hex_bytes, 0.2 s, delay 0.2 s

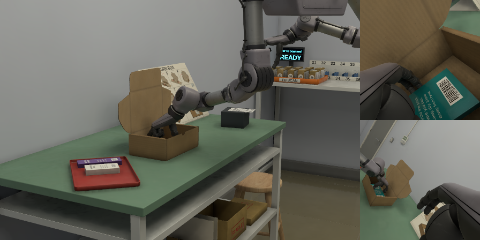R 362 211 2216, -37 93 -6, -92 -38 -14, 74, tips 15 2 124, 25 91 126, 5 91 125, -11 40 66, -27 38 60. L -58 506 1941, 0 100 0, 87 0 -50, 75, tips 15 0 124, 24 -89 125, 5 -90 125, -12 -43 56, -28 -40 51. Base. Camera 1379, 0 21 98, 100 0 0

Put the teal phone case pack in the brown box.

80080080080080080039F8008008008008008008008008008008008008008008008008018088008008002C97FE85C7FD8027C87FF8007D6801800800800800800800800800800
